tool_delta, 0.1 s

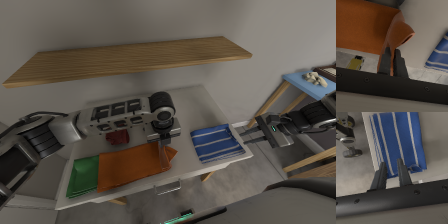R 307 425 235, -49 86 13, -23 -27 93, 22. L -19 432 216, -1 100 0, 96 1 27, 7. Base. Head -14 49. Camera 1345, 0 75 66, 100 0 0

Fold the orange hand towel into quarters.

R500500500 L500483487496500500496
